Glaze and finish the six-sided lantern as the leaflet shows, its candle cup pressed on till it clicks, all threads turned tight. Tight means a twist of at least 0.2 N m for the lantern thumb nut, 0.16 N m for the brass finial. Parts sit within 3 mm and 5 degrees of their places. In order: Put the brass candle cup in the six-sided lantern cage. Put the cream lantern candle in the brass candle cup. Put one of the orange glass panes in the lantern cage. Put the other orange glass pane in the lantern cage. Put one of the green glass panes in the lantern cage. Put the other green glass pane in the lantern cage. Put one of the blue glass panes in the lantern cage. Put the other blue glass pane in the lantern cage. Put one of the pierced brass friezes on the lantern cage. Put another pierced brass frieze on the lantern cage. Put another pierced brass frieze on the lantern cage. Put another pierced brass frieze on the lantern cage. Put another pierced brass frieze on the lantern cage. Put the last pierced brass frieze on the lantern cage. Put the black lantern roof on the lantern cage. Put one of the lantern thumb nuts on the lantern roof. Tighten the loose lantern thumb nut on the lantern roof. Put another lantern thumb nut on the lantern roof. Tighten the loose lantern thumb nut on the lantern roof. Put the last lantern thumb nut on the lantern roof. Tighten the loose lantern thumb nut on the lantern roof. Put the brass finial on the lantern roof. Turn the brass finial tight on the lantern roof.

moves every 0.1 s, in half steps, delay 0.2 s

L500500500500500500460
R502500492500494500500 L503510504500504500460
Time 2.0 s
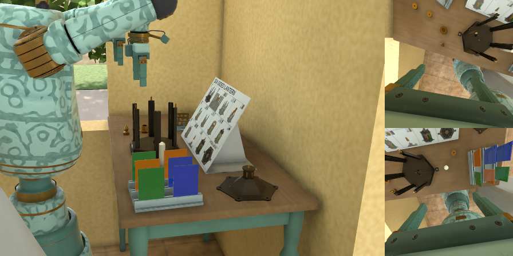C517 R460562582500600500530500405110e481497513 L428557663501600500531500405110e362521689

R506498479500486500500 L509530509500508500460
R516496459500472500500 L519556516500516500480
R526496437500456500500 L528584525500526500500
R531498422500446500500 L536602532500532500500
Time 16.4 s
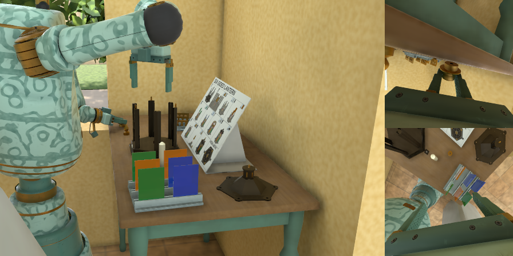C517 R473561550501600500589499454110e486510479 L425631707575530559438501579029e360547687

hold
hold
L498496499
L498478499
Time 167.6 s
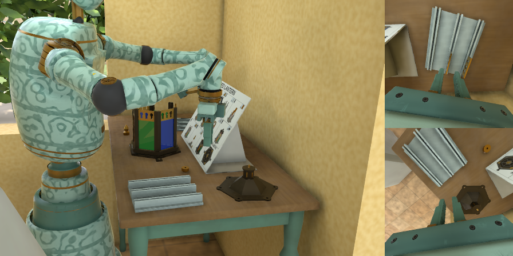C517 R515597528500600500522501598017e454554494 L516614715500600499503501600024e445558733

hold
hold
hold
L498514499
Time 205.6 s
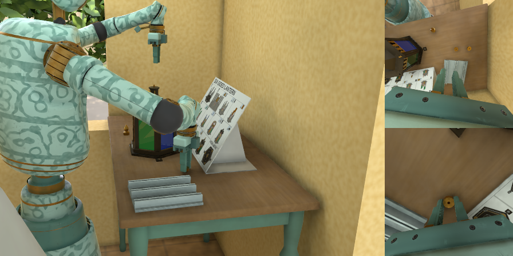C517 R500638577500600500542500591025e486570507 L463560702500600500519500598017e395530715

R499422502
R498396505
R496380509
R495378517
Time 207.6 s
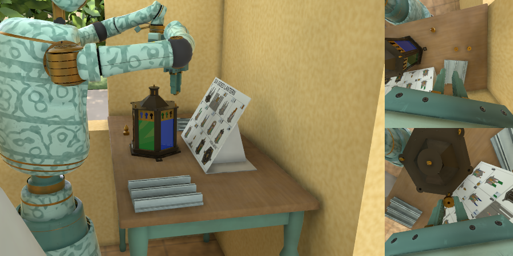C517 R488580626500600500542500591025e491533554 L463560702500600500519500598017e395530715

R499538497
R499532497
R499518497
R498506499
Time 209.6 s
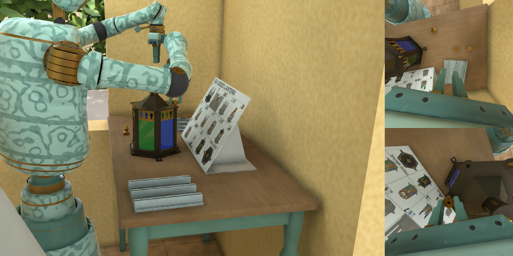C517 R488589625500600499400500501024e489556557 L463560702500600500519500598017e395530715

R498506499500564500500
R498504499500606500500
R498506499500612500500
R498506499500612500500
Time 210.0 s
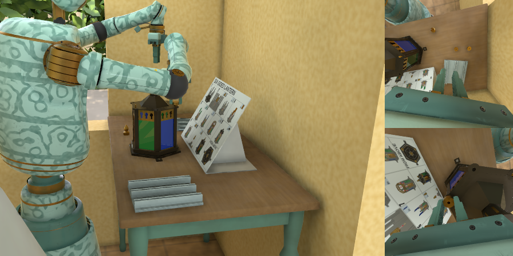C517 R489590625500600500400500505024e489558558 L463560702500600500519500598017e395530715

R496506498499614502500
R496506498499616502500
R496506498499614502500
R496506500499614502500
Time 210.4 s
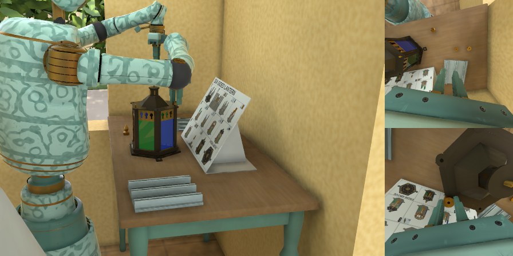C517 R489590625500600500436500577024e491549555 L463560702500600500519500598017e395530715

R496506500499614502500
R496506500499614502500
R496506500499614502500
R496506500499614502500
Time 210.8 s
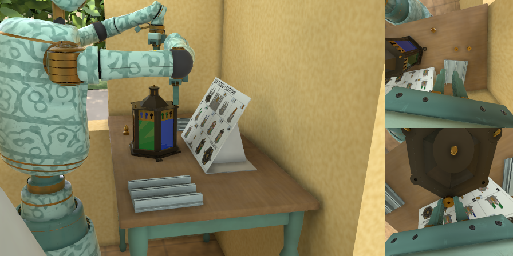C517 R489590625501600500513500599024e492541554 L463560702500600500519500598017e396530715

R496506500499614502500
R497506501499614502500
R497504503499614502500
R497506503500614500500
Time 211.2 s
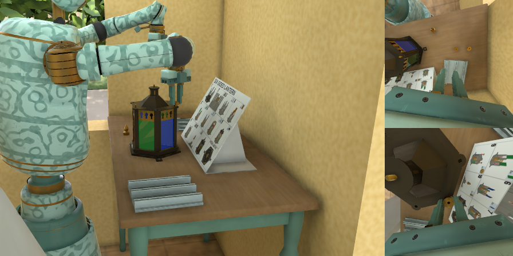C517 R489590625500600500581500558024e491532554 L463560702500600500519500598017e395530715

R497506501500616500500
R499506502502616501500
R499506502500614500500
R499506502500614500500
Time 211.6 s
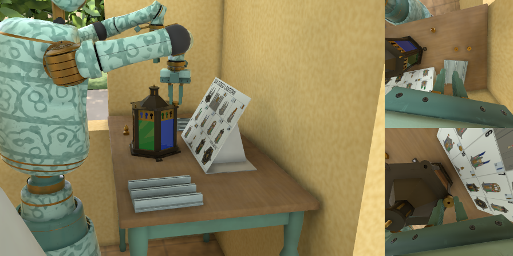C517 R488590625500600499598500479024e490524555 L463560702500600500519500598017e395530715

R499506502500614500500
R502506501500614500500
R502506501500616500500
R503504499500614500500
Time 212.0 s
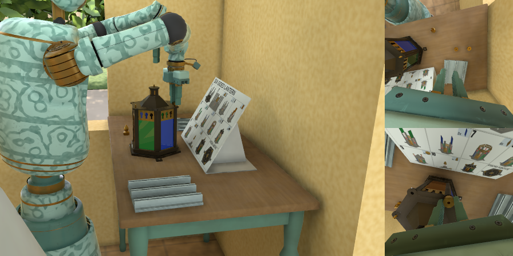C517 R488590625500600499551500414024e487516556 L463560702500600500519500598017e395530715

R503504499500606500500
R503504499501568498500
R503504499501526498500
hold
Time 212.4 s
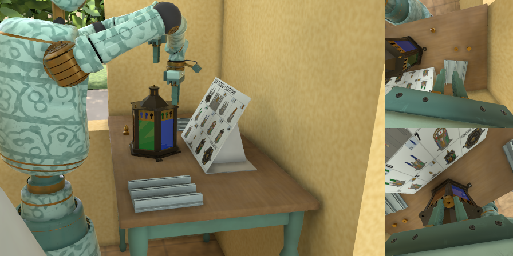C517 R488590626499600500477500403024e483509559 L463560703500600500519500598017e395530715

hold
R503504497498452499510e521534487
R503504497498402499509
R503504497500380500500
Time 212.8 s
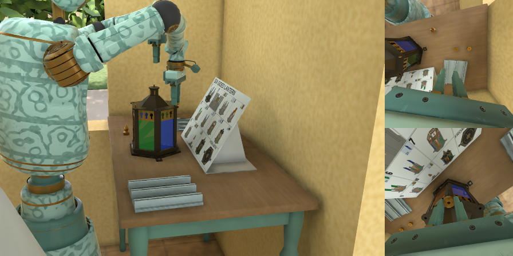C517 R488590626500600500475500403024e482508559 L463560703500600500519500598017e395530715

R501500498500378500500
R498498499500378500500
R498498499500378500500
R498500499500380500500
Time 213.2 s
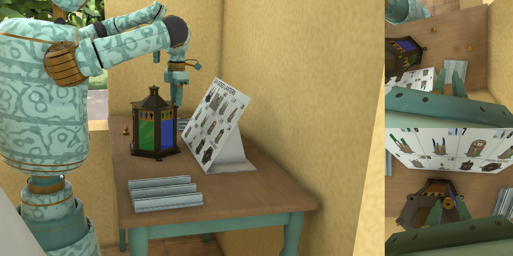C517 R489590625500600499558499419033e488518556 L463560702500600500519500598017e396530715

R500500500500380500500
R499500502499378502500
R499500502500378500500
R498500499500378500500
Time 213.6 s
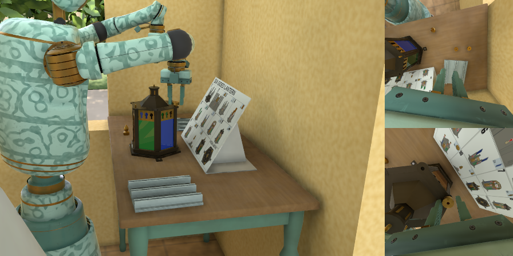C517 R489590625500600500600500495033e491527554 L463560702500600500519500598017e395530715

R498498499500378500500
R498498499500378500500
R498500499500378500500
R498500499500380500500
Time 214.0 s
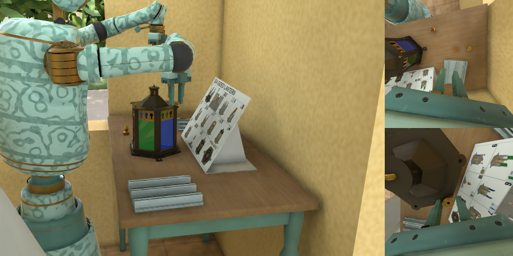C517 R489590625500600499567501575033e492536554 L463560702500600500519500598017e395530715

R500500500500380500500
R500500500500378500500e497530501
R498500499500378500500
R498498499500378500500
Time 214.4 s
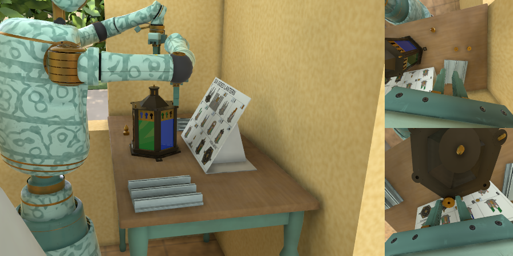C517 R489591625500600499484501599033e492544554 L463560702500600500519500598017e395530715

R498498499500376500500
R500500500502380501500
R500500500502378501500
R498500499500378500500e492524508
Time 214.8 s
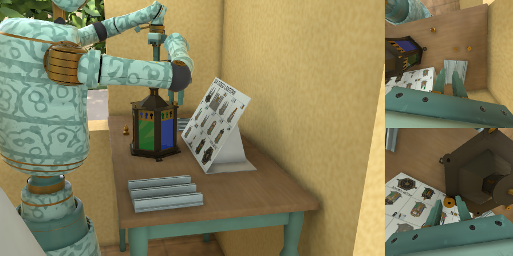C517 R489590625500600499413500549033e491551556 L463560703500600500519500598017e395530715

R497498501501388498500
R498498499501428498500
R500500500500474500500
R500500500
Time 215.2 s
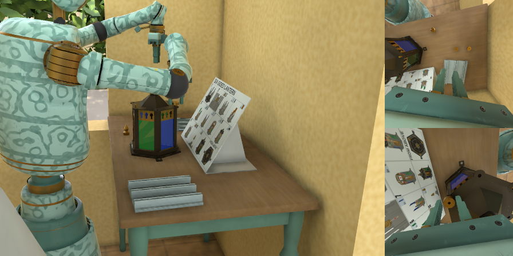C517 R489590625500600500405500469033e489557557 L463560703500600500519500598017e395530715

hold
hold
hold
R499498497500550500467
R499500497500598500500
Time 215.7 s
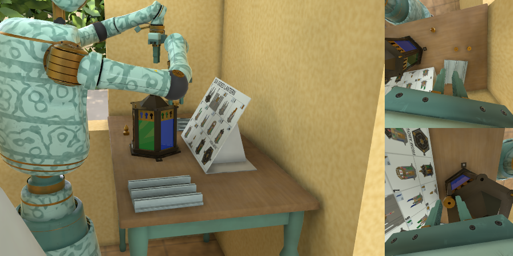C517 R489591625500600499407500464033e489558557 L463560703500600500519500598017e395530715

R500500500500620500500
R501500498500624500500
R501500498498624499500
R501500498498622499500
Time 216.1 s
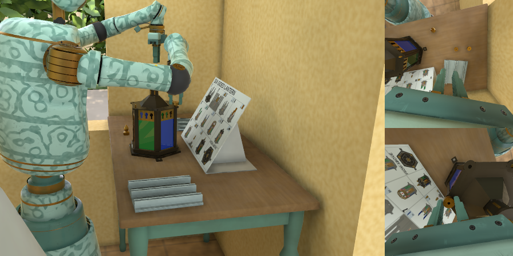C517 R489590625500600500402500520026e490552556 L463560702500600500519500598017e395530715

R501500498500620500500
R501502498498622499500
R501502498498622499500
R501502498498624499500
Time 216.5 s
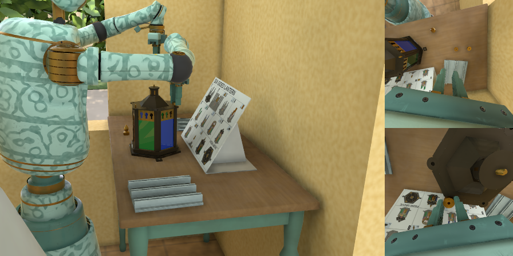C517 R489590625500600500454500589026e492543554 L463560702500600500519500598017e395530715

R501502498498624499500
R501502498498622499500
R501502498498620499500
R501502498498620499500
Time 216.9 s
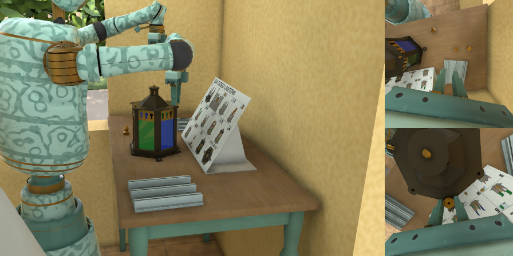C517 R489590625500600500542500591026e492534554 L463560702500600500519500598017e395530715

R501502498498622499500
R501502498498624499500
R501504498498622499500
R502504496498622499500
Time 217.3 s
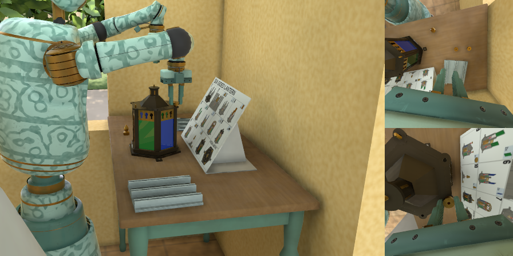C517 R489590625500600500597500525026e490525554 L463560702500600500519500598017e395530715

R502504496498622499500
R502504496498618499500
R502504496498590499500
R503504497498558499500
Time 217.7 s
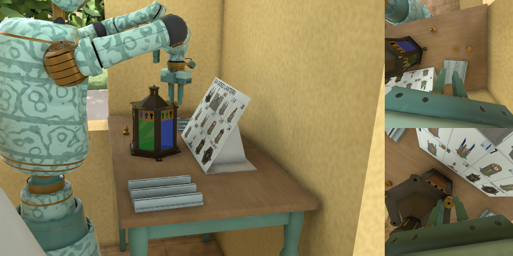C517 R488590626500600500580500440026e487517556 L463560703500600500519500598017e395530715

R503504497498542499500
R503504497498540499500
R503504497498540499500
R503504497498546499500e497496503
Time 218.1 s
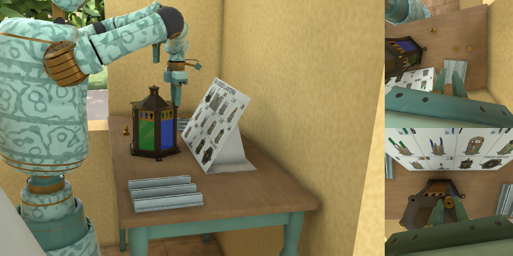C517 R488590626500600500540500408026e485512558 L463560702500600500519500598017e395530715

R503504497498574499500e503506499
R503504497499594497500e503506497
R503504497499568497500
R503504497498526499500
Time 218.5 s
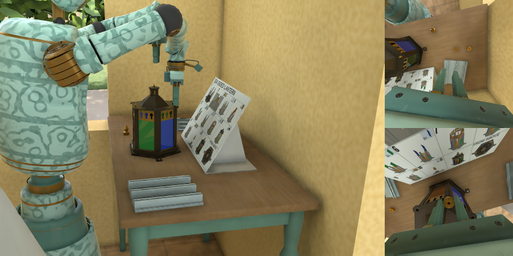C517 R488590626499600500501500400026e484511558 L463560703500600500519500598017e395530715

hold
hold
R502502496498448499510
R501502498500398500507
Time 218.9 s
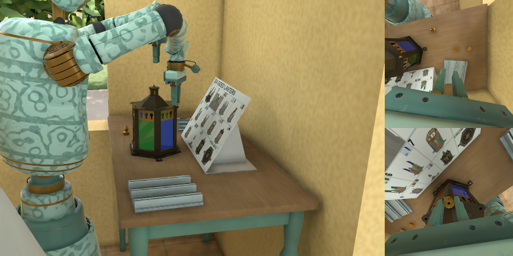C517 R488590626500600500471500404026e484511558 L463560703500600500519500598017e395530715

R499502497500378500500
R498500499500376500500
R497498501500378500500
R497498501500378500500
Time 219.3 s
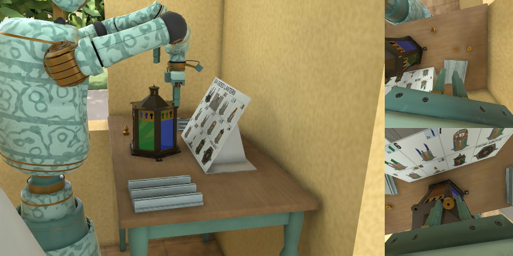C517 R489591625500600500528500404033e487517556 L463560702500600500519500598017e396530715

R498500499500378500500
R498500499500380500500
R500500500500380500500
R500500500500378500500
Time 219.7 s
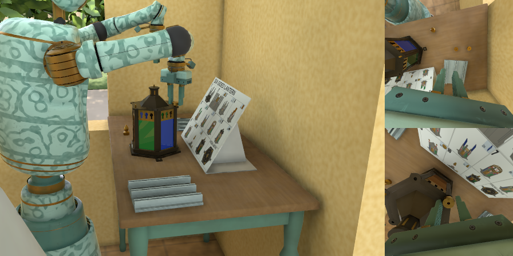C517 R489591625500600500593500462033e490526554 L463560703500600500519500598017e395530715

R498500499500378500500
R498498499500378500500
R498498499500378500500
R500500500501378498500
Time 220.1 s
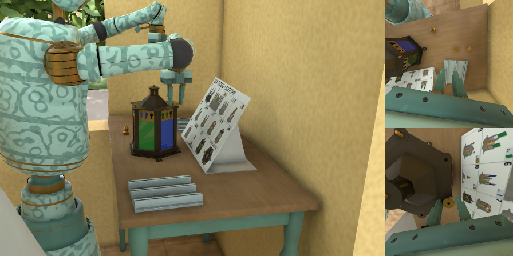C517 R489591625499600499587501549033e492535554 L463560703500600500519500598017e395530715

R499500502501378498500
R498500499500378500500
R498500499500378500500
R498500499500378500500
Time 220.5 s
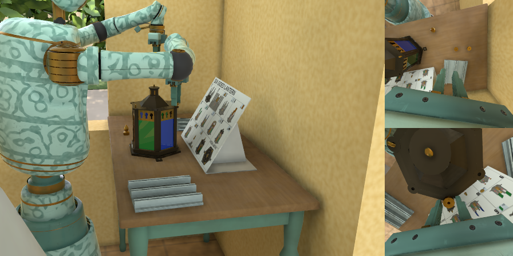C517 R489591625500600499517500599033e492543554 L463560702500600500519500598017e395530715

R498498499500378500500e492544509
R498498499500378500500
R500500500500378500500
R500500500500380500500e495520507
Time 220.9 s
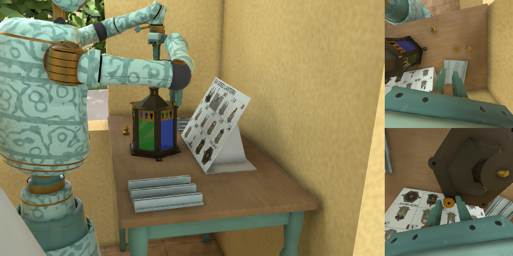C517 R489590625500600499433500575033e491552556 L463560702500600500519500598017e395530715

R498500499500380500500e497508501
R498498499502386501500e500502500
R498498499502428501500
R500500500500474500500
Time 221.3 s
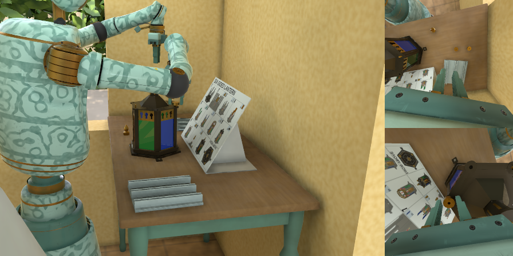C517 R489591625500600499400500495033e489557557 L463560703500600500519500598017e395530715

R500500500
hold
hold
hold
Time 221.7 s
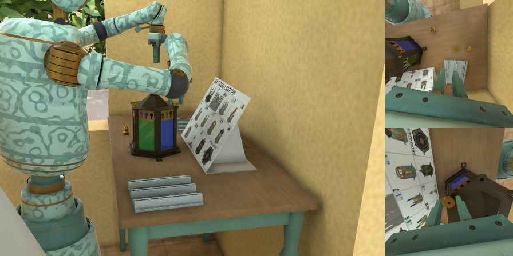C517 R489591625500600499407499463033e489557557 L463560703500600500519500598017e395530715

R498500499500550500467
R498500499500598500500
R498498499500620500500
R499498497500622500500
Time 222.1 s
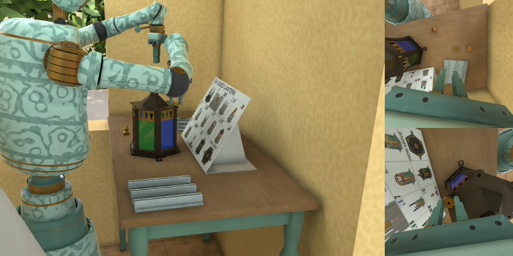C517 R489591625500600499401499487024e489556557 L463560703500600500519500598017e395530715

R499500497498622499500
R499500497498622499500
R498500499498622499500
R498500499498622499500
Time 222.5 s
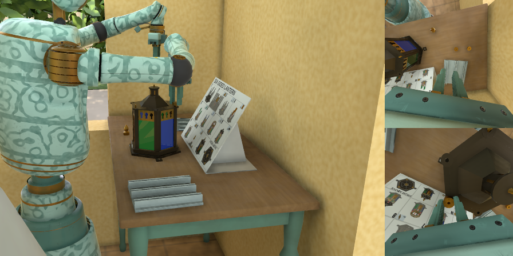C517 R489591625500600500428500569024e492547554 L463560703500600500519500598017e395530715

R498500499498622499500
R498500499498622499500
R498500499500622500500
R498500499500622500500
